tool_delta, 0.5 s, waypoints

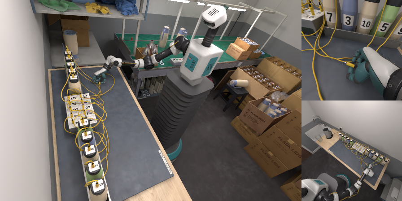R -249 859 996, 12 88 -47, -96 -2 -29, 10, tips 18 29 106, 18 64 106, 6 44 74, -10 40 67, -21 39 60. Base. Camera 870, 15 68 71, 98 -21 0

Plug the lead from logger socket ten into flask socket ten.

R493495511502501502501t500500501i499500503m500500499r500500499l500500500 B500500500
